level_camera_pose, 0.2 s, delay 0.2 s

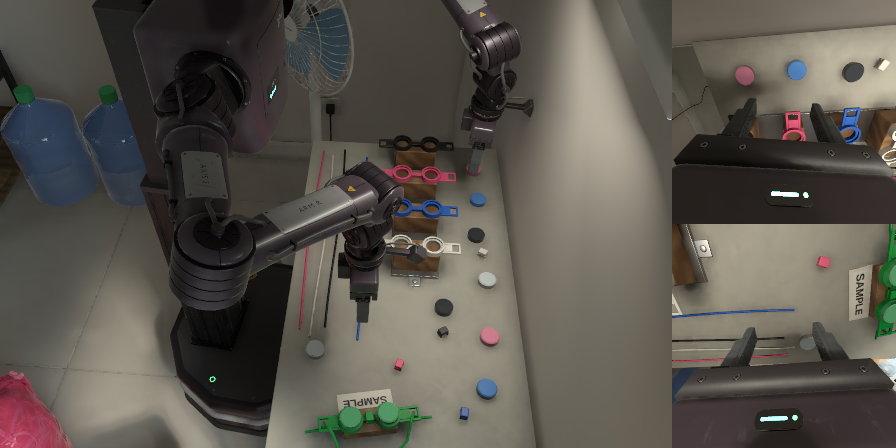R 44 938 631, 0 100 0, -5 0 -100, 73. L 306 935 1007, -1 100 1, -24 0 -97, 70. Base. Camera 1057, 0 76 65, 100 1 0
R511735408500600500495500400073 L576734502499600501476500403070 B500500500

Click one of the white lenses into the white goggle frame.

R492742399500600500510500401050 L577736480500600500472500404050
